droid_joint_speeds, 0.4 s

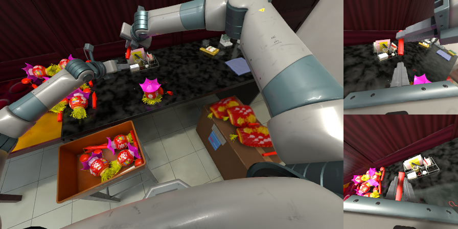R joints 101 14 -110 77 -120 39 103, 870 35 244, 71 32 -63, -7 -85 -52, 20. L joints 61 37 -64 101 -133 42 50, 784 73 184, 68 -56 -47, -42 -82 39, 0. Torso joints 666. Camera 127 -16 613, 55 -14 -82, -24 -97 0

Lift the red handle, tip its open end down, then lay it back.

[0.00, 0.00, -0.03, 0.25, -0.63, 0.26, 0.38, 0.89, 0.00, 0.00, 0.00, 0.00, 0.00, 0.00, 0.00, 1.00, 0.001]
